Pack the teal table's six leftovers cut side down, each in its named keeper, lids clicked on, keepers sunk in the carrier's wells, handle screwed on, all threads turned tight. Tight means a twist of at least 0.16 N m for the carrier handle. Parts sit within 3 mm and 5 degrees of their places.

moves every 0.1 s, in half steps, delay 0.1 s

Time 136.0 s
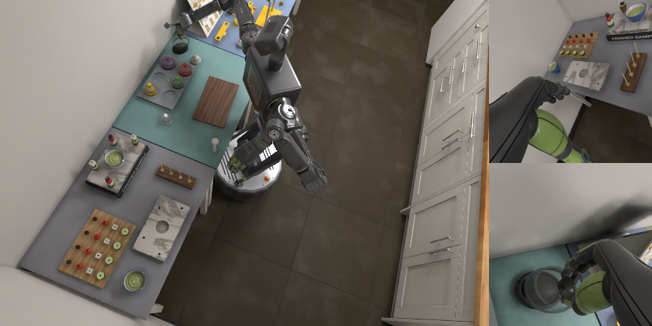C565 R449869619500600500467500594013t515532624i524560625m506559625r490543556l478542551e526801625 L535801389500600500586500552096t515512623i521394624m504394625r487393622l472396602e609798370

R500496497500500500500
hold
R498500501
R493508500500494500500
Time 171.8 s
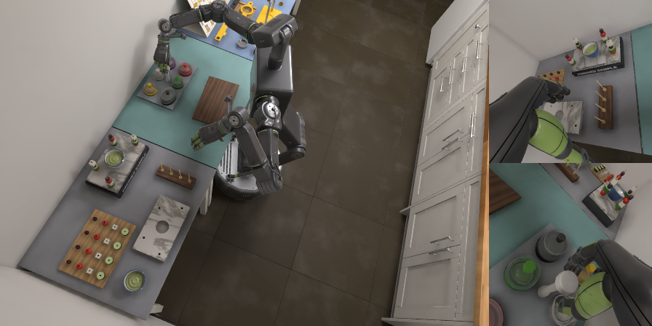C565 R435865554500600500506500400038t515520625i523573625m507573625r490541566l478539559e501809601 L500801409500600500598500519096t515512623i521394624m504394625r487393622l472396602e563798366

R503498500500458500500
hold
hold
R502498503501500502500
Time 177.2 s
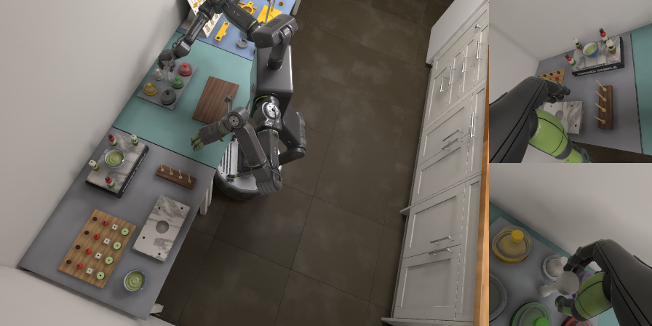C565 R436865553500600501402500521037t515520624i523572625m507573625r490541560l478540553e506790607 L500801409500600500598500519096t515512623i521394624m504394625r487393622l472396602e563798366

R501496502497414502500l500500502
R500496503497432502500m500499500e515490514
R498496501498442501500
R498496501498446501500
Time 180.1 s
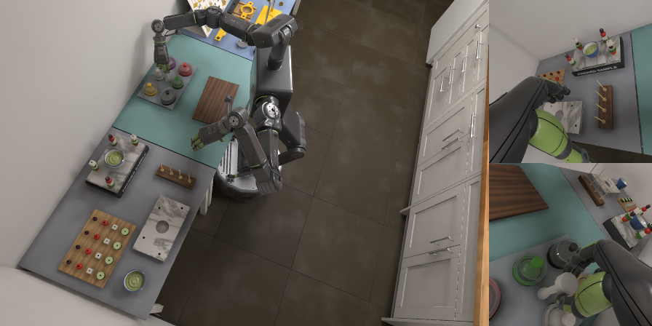C565 R436865553500600501511501401030t514524625i524569626m507570626r490541566l479539560e502810602 L500801408500600500598500519096t515512623i521394624m504394625r487393622l472396602e563798366

R504498502497596500500t502518495i499493498m499490497r500500498l500501498e556478568
R502498503498588501500t503529491i498488496m499485495r500500497l501500497
R501498502500580500500t504531489i498486495m499484494e530460533
R503498500500574500500i498485495m500483493r500500497l501501497
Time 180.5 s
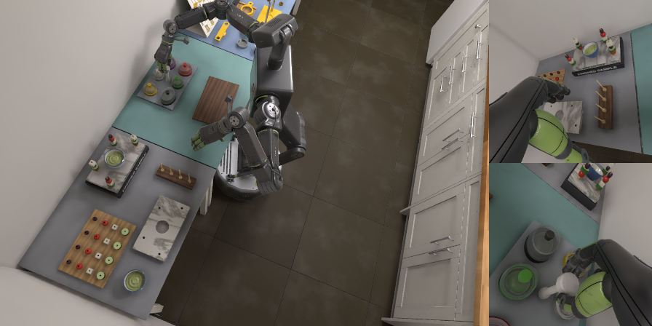C565 R436865554500600500447500415027t515527624i524568625m506569625r490541564l479539558e511804613 L500801409500600500598500519096t515512623i521394624m504394625r487393622l472396602e563798366

R503498500500568500500m500483494r500500497l501500497
R503500500499564498500
R504500499499566498500r500500497l500500498e498474497
R506500501502568499500
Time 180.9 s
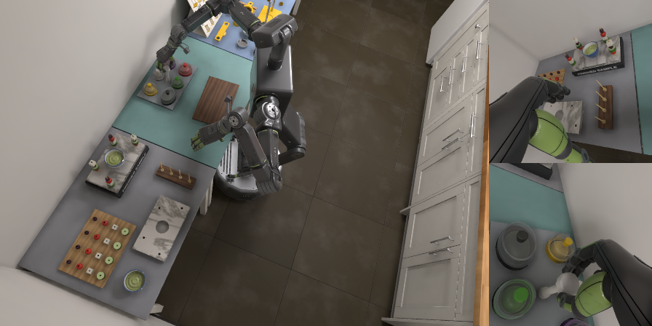C565 R436865554500600500412500452026t515527624i525567625m506569625r491540561l480539554e513797614 L499801409500600500598500519096t515512623i521394624m504394625r487393622l472396602e563798366

R506500501502570499500r499501497l500501498
R504502502500580497500
R504502502500594497500
R504502502502604499500r500501498l500501499e447506443
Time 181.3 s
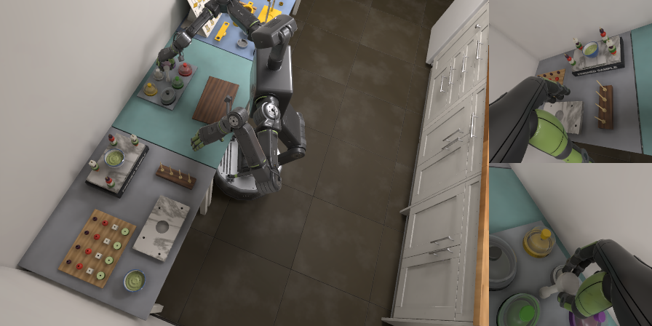C565 R436864553500600499400500506026t515527624i525568625m506569626r490541558l479540552e507798609 L499801409500600500598500519096t515512623i521394624m504394625r487393622l472396602e562798366

R504502502503610498500
R504502505502612496500e440506417
R504502505502612496500
R504500505503612498500
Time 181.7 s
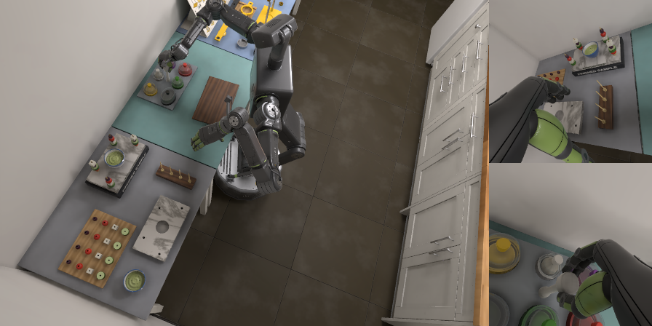C565 R436864553499600499435500576026t516527624i525568625m506569626r490542556l478541551e496799594 L500802408500600500598500519096t515512623i521394624m504394625r487393622l472396602e563798366

R504502505502612499500e459520416
R506502505502610499500e466498415 Le503498500
R506502505502610499500e470486415
R505500504502582499500e481490434
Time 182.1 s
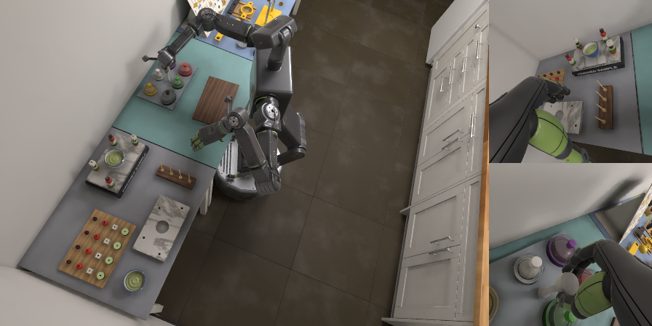C565 R436864553499600500511500599026t517526624i525567625m506568625r490542556l478541551e488800576 L500801408500600500598500519096t515512623i521394624m504394625r487393622l472396602e563797366

R505500504500540500500
hold
R505500504499500498500
R505500504
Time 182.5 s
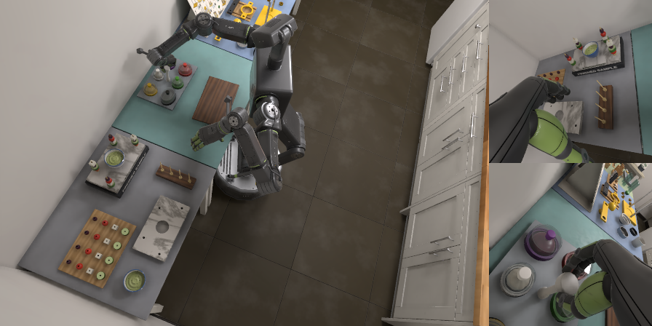C565 R436864553499600500538500593026t517526624i525567625m506567625r490542556l478541551e487800572 L500801408500600500598500519096t515512623i521394624m504394625r487393622l472396602e563797366

R503498500500500500500
hold
hold
hold
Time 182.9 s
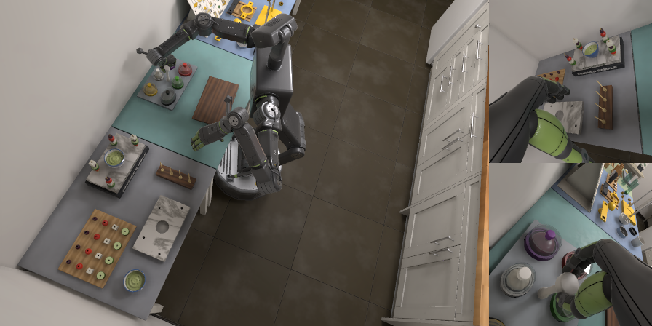C565 R436864553499600500538500592026t517526624i525567625m506568625r490542556l478541551e487800572 L500801409500600500598500519096t515512623i521394624m504394625r487393622l472396602e563797366

Rt501531489i497486496m499485494r500501499l500501499
R503498500500500500500
hold
R504498502
hold
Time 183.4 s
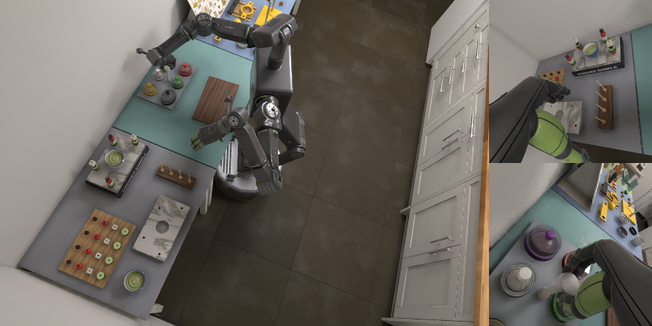C565 R436864553499600501539500592026t516526624i524567625m506568625r490543556l478542550e487800571 L500801408500600500598500519096t515512623i521394624m504394625r487393622l472396602e563797366

Rt500521494i498491497m500490496
R505498504499498498500t500505499i500498499m500498499
R505498504499494498500t500499500i500502500m500501500
R507498502499486498500t500497500i500504500m500504500
R504500502499470498500t499495500i500506500m500506500r500500501l500500501
R502500503497434500500t498496500m500505500r500499504l500498504
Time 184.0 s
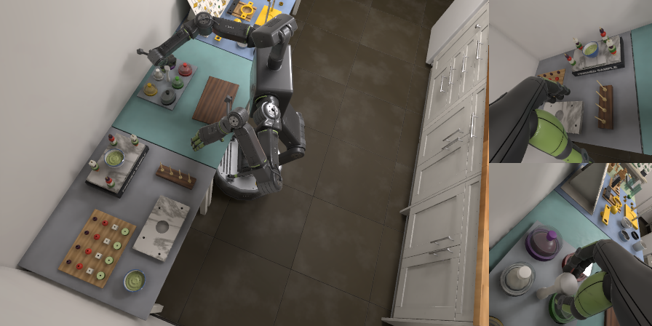C565 R436865553500600500528500596034t517521625i524571625m506571626r490543556l478542551e488799574 L500801408500600500598500519096t515512623i521394624m504394625r487393622l472396602e563797366

R502498503497404500500t498497500i500502501m500502500r500497505l501497504e520470563
R504498502498392501500t499500500r500498506l500499503
R503498500498390501500i500499500m501499500r500499503l501498503e534470575
R503500500497390500500r500500502l501498503
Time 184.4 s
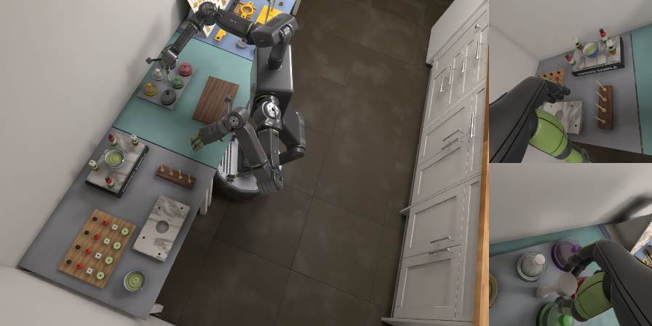C565 R436865554500600500454500589038t515519625i524573626m506573626r490540562l478540555e493793589 L500801409500600500598500519096t515512623i521394624m504394625r487393622l472396602e564797366

R504498499497390500500r500500502e548484579
R504498499498390501500l500500502
R503498500498392501500r500500502e554494572
R501498502496394501500r500500502
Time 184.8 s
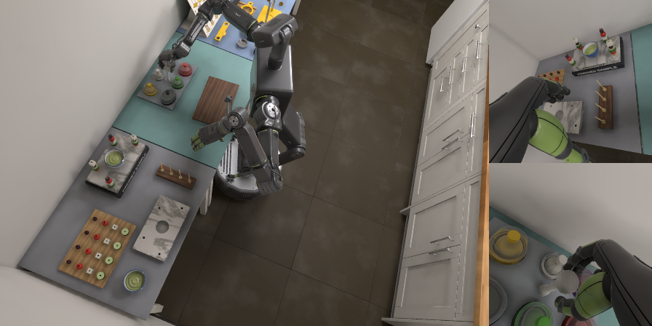C565 R436865553500600501404500527038t516520625i524574625m507573626r490540564l479538558e504790605 L500801409500600500598500519096t515512623i521394624m504394625r487393622l472396602e563797366

R500496500496400501500l500501501e543484543
R500496500497418502500
R500494500497436502500i499499500r500500501l500501501
R501496502498442501500m500499499
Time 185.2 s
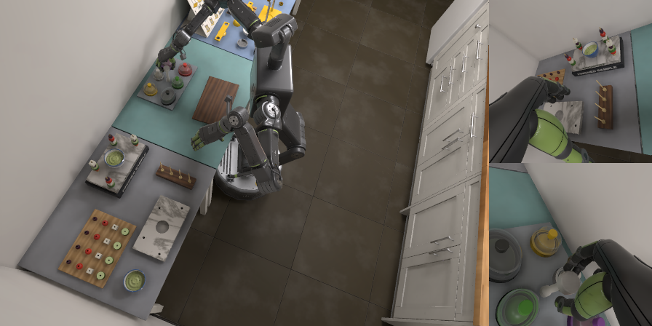C565 R436865553500600500406500465038t515520625i524573625m507574626r490540566l478539559e511788611 L500801409500600500598500519096t515512623i521394624m504394625r487393622l472396602e563798366

R500498503500444503500
R498498501500444503500e504532509
R500498503500444500500e500554507
R501498502500444500500e498564504
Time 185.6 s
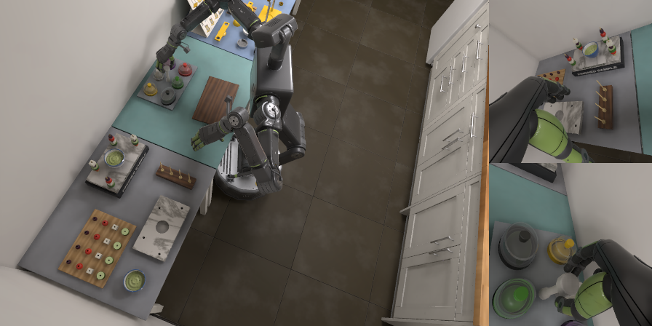C565 R436864553500600500428500430037t515520625i523573625m507573625r490540566l478539559e511795613 L500801409500600500598500519096t515512623i521394624m504394625r487393622l472396602e563797366

R501498502501438502500e491570492
R501496502500424503500e476568475
R501498502498410501500
R501500502498400501500
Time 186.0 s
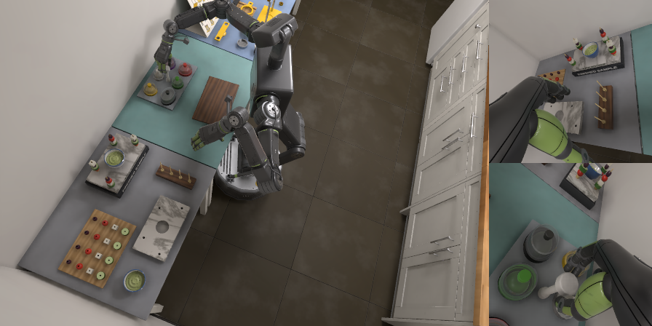C565 R436865554500600500475500403037t515520625i523573625m507573625r490540566l478539559e507808608 L500801409500600500598500519096t515512623i521394624m504394625r487393622l472396602e563797366

R500496500500398503500
R502496499501430502500
hold
hold
